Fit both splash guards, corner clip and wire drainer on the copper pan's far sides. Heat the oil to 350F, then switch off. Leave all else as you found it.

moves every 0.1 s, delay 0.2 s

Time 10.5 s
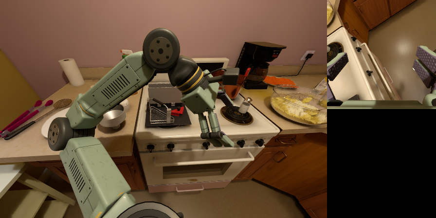C538 R544554304571569485458525413120e430568307

hold
R500499499
R498495495498503499500
R495487488494508498500
R490478481491513497500
R484470476488518496500e513505513
R476461471486524495500e516506516
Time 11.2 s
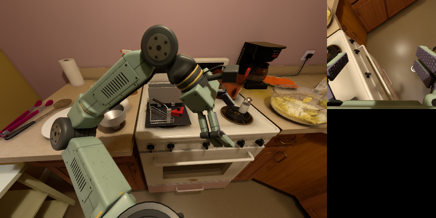C538 R543552301571567479454522414120e431569308

R466453469485529492500e519508518
R456449472485533489500e522508519
R447448478486535487500e523510519
R440451487487536485500e523511518
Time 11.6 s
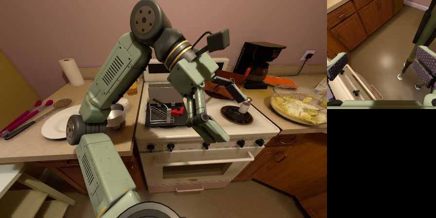C538 R533536290564555446430512430120e437572314

R436457496488536483500e525511518
R437465504490533483500e522512515
R445474509492528484500e519509512
R456482511493522487500e515506509
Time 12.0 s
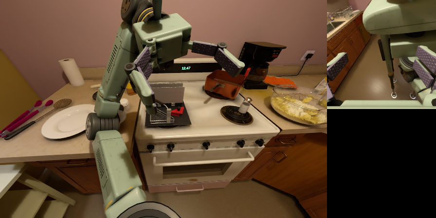C538 R509516284537532413407520468120e446576321

R470490510495515491500e510505506
R486496505498508496500
R495499502
hold
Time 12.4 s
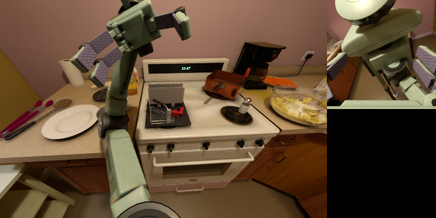C538 R491508287513518402407536495120e452579325

R500500500
hold
R500499499
R500498497500501499500
R500495493500503499500
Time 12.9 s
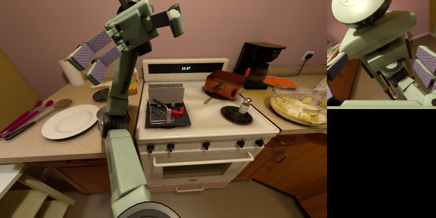C538 R489508288510518402407537498120e453579325

R499491487500506499500e512496506
R498487481500509498500e519495509
R496485477500511497500e523494510
R492483473500514498500e529490511
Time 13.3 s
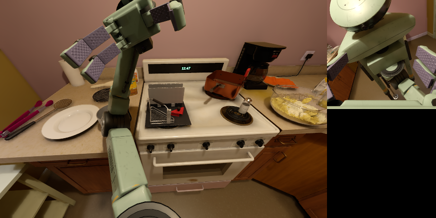C538 R489506285506518402408538502120e455578326

R487481468499516498500e535490512
R481481466499519498500e538488511
R474483467500521498500e542488510
R467486468500523499500e546486508
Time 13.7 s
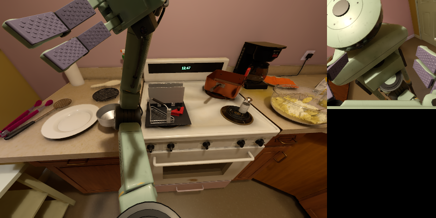C538 R486498273488518402411542519120e467573331

R460488471500524500500e550487506
R454493477501525501500e553487503
R448497484502527502500e556485499
R443502492503528502500e559484495
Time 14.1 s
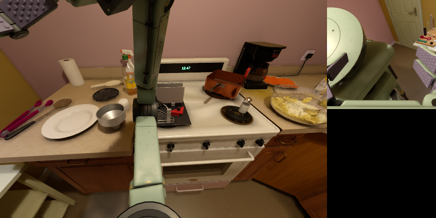C538 R473492260458520411422543546120e485567335

R440508502504528502500e560485491
R441513512506527503500e559484486
R444518522507527503500e558485482
R449522531508526503500e556485478
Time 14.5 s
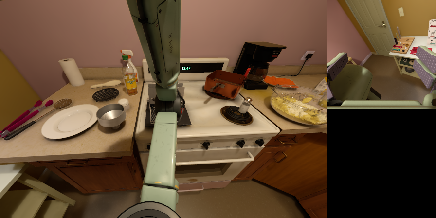C538 R450493256428522434444538574120e508560333

R455527538509524502500e553486475
R462530544510523501500e550486472
R470531547510521500500e544486471
R478532547509519500500e541487469
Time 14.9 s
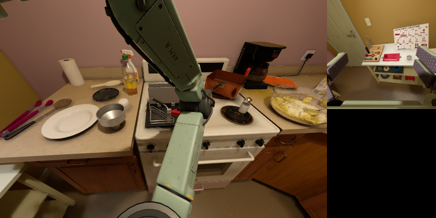C538 R428501267409525466473527592120e530554325

R485532546509517499500e537488469
R491532544508515499500e532489469
R496530541508513498500e528490471
R500528537507511498500e523491473
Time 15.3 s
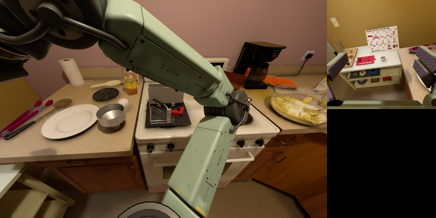C538 R418515286404528495499514599120e547549313

R503523530505509498500e518492476
R504520525504507498500e515493480
R504515519504506498500e511494484
R504512514e508496488
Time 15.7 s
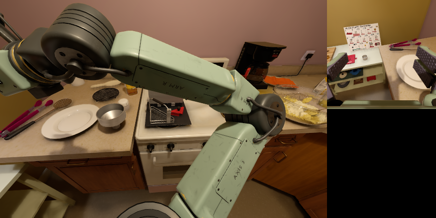C538 R417526302405530513515504599120e557545302

R503507508501503499500e505498492
R501502503e502498497
Re500499499
hold
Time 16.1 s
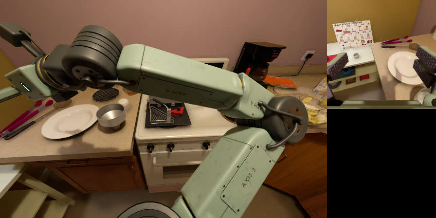C538 R418531308407531520521500598120e560544297

hold
R500500500
B501498499
B502495498
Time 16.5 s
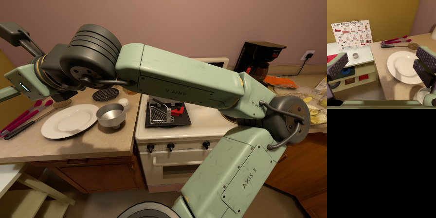C538 R418531308407531521522500598120e560543297

B504491497
B506486496
B508482494
B510478493
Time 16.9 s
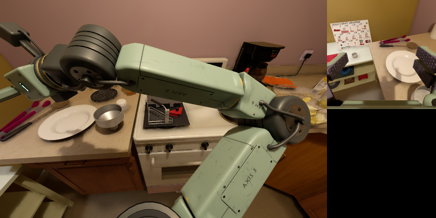C538 R419532310407531521522500598120e560544298

B511475492
B513472491
B514469490
B515466488
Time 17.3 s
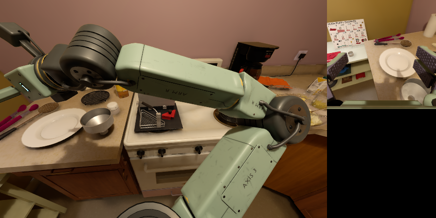C538 R419533309407531521522500597120e560544296

B516463488
B518460487
B519458486
B519456485
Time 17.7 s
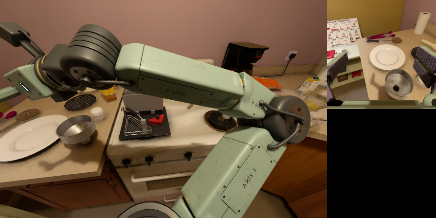C539 R418527307407531521522500597120e558539294

B520455485
B520455485
B520454485
B520454485
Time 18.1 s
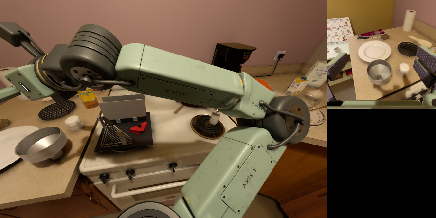C538 R424534307407531522523500597120e563546293

B520454485
B520455485
B520455485
B519456486
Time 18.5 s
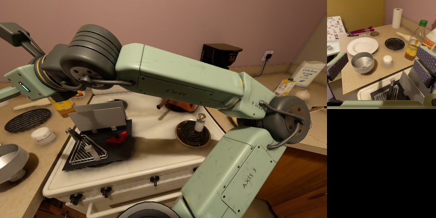C538 R420529310408531522523500597120e559541296

B519457486
B518460487
B517463488
B515465488
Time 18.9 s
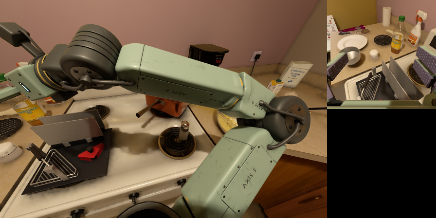C538 R423531312407531522523500597120e562543297

B514468489
B513471490
B512474492
B510478493
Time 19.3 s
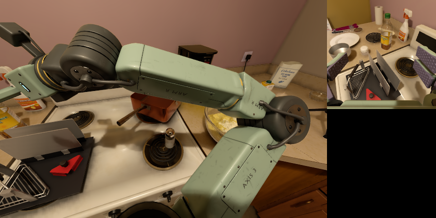C538 R417530308407531522523500597120e557542295

B508482494
B506486495
B504490496
B503494498
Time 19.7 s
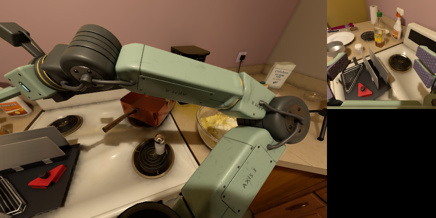C539 R418532307407531520522500598120e559544296

hold
hold
hold
hold
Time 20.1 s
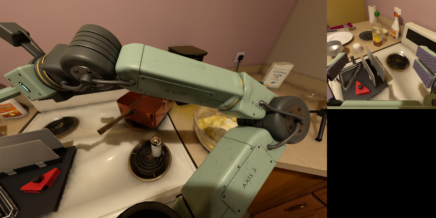C538 R420533308407531521523500597120e562545296

hold
hold
hold
R495505500500498497460
R488512500500496494460
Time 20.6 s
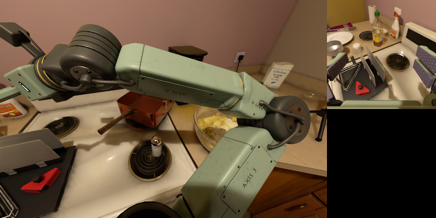C538 R420533308407531521523500597120e562545296

R480520500500494491460
R476525501501492488460e469499531
R472528501501490486460e460504539
R470529501500490485460e453507541
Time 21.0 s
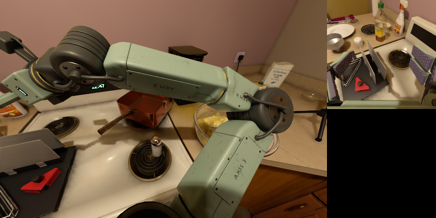C538 R414539308410540515516498599104e557544300

R470529500500490484460e450506536
R471526500501490485460e449506531
R470524501501490485460e446506527
R469523501501490484467e444502522
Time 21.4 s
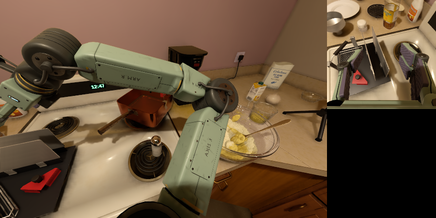C538 R402551308419559502500496600068e538546317

R470520501501490485500e443503517
R471516500501490485500e443501512
R471514501501490485500e444499507
R473511501501491486500e448497502
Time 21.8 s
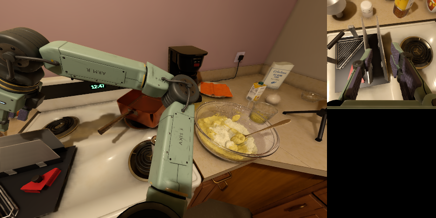C538 R389560308435575492484496599032e515548326

R480508500501493490500e458502501
R486506500501495493500e469506501
R493503501
R498501500500500499500
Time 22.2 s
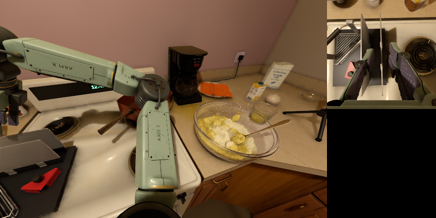C538 R379564309451586485471500596030e493549328

hold
hold
R499510500
R499521499
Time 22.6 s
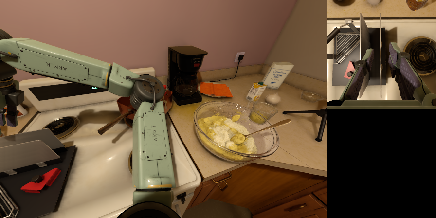C538 R378565309452587485470500595030e489549328

R500529498500499500500
R500529498
R500524498
R500517499
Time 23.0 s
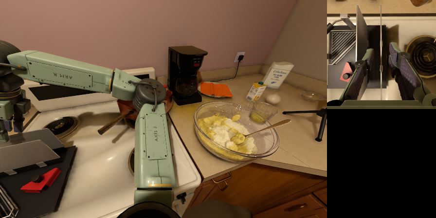C538 R378574308452587485470500595030e490553330

R500508500
R500503500
hold
R500500500500500500470
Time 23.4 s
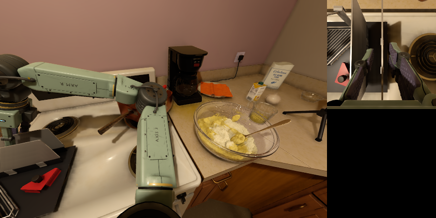C538 R378580308452587485469500595030e492556331

hold
hold
hold
hold
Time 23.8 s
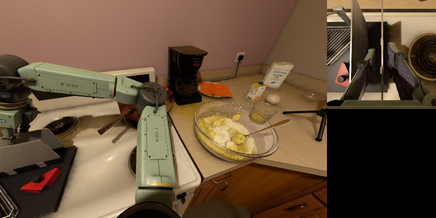C538 R378580308452587485469500595019e492556331

hold
hold
hold
hold
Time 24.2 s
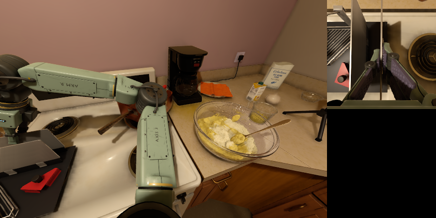C538 R378580308452587485469500595002e492556331

hold
R500487501
R500473502
R499458502
R499449504
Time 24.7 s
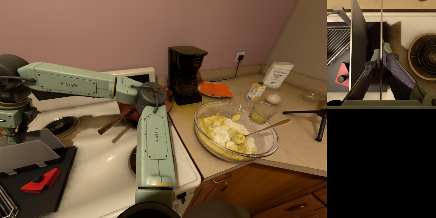C538 R378578308452587485469500595002e491556331

R503444507500501500500e487481491
R509448511500502500500e490489494
R520458520500505500500e504491496
R531469528500507500500
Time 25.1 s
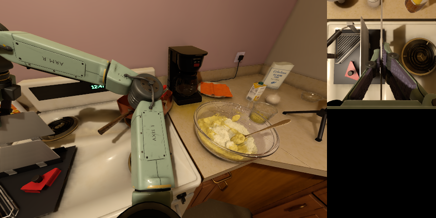C538 R378558310453587485470500595002e487547327

R540483533500509500500
R543493536500510500500
R544500536500510500500
R545501536500510500500
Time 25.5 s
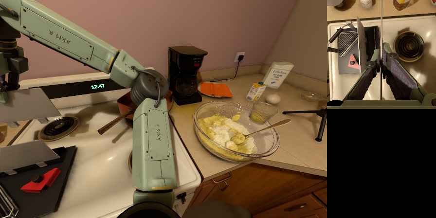C538 R390545320451587489479500598002e494544326

R544501535500509500500
R544501536500509499500
R543501536500509499500
R544501537500509499500
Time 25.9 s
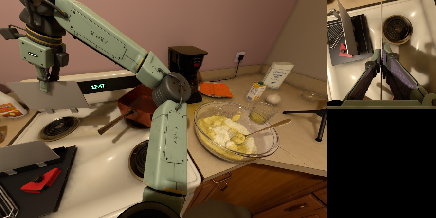C538 R408545335449586496493500600002e510547327

R544502537500509500500e531503492
R543503536500509500500
R543503537501509500500
R542504536501508499500
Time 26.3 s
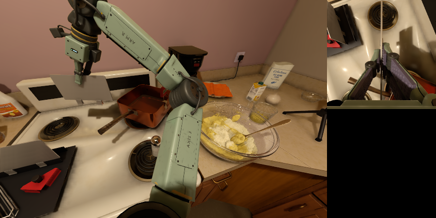C538 R427545350450586502506500600002e523549324

R543504537500508499500
R542505537500508500500
R543505537500508500500
R542504536500508500500
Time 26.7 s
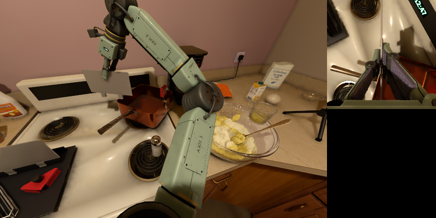C538 R445547366451587509518500598002e533551321

R542504537500508500500
R542504537501508500500
R542504536501508499500
R542504536501508499500
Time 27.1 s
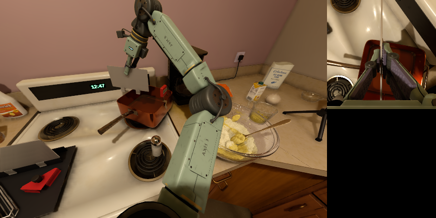C538 R463549382452586514529501596002e538553320

R542504536500508500500
R539504534500507500500
R531503527501506499500
R521502519501505499500
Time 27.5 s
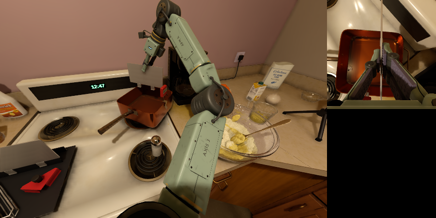C538 R481550397454586519539501592002e539552319

R510500510
R503500503
hold
hold
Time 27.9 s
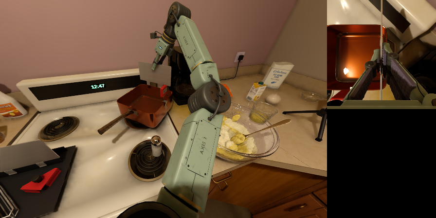C538 R490552405455587522545500589002e536550320

R503504506
R506510511
R506513510500499501500
R503513506
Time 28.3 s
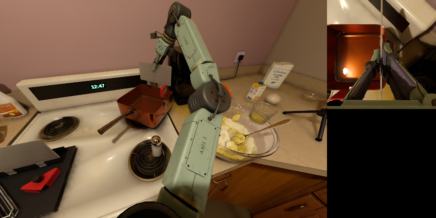C538 R491552406456587523545500589002e536550320

R501512502
R500512500
R501512500
R501513501
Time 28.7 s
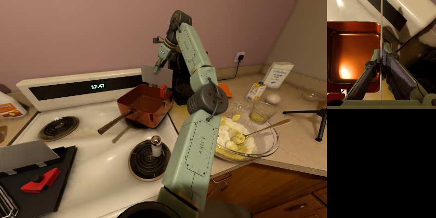C538 R492557409455586523545500590002e536553321

R500512502
R500511502
hold
R501507501
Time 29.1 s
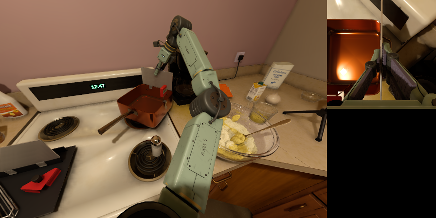C538 R493561409454586523545500590002e538556321

hold
hold
R500503501
R500500500499500500524
R499499500
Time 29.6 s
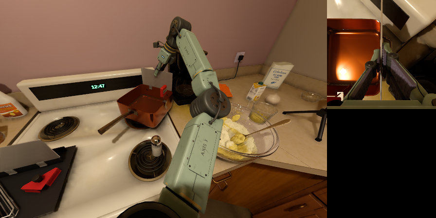C538 R493562409455586523545500590002e539557321

hold
hold
hold
hold
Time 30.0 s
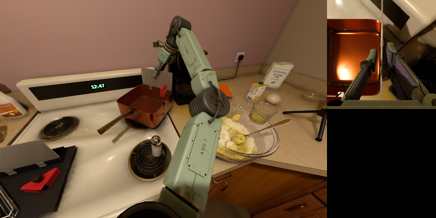C538 R492561409455586522544500590021e538556321

hold
hold
R500488500
R499475499
R494463493500499500500
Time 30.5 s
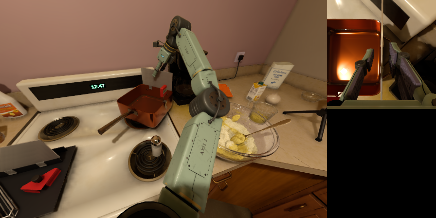C538 R492561409455586522545501590030e538556321

R487460486500498499500
R475472475500495499500
R466488466500493500500
R463499461500493500500
